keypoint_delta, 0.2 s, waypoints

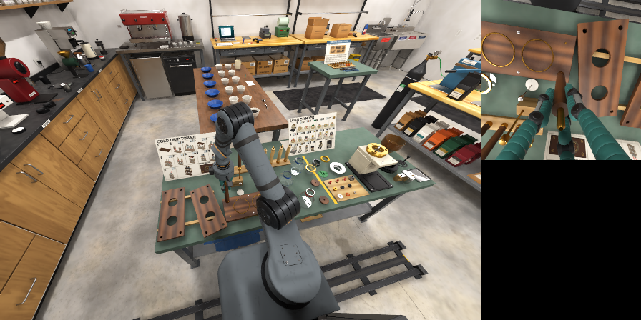R -82 770 503, 0 100 0, -44 0 -90, 25. Base. Camera 947, 0 73 68, 100 0 0

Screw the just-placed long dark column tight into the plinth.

R502500502508500481492500519 B500500500
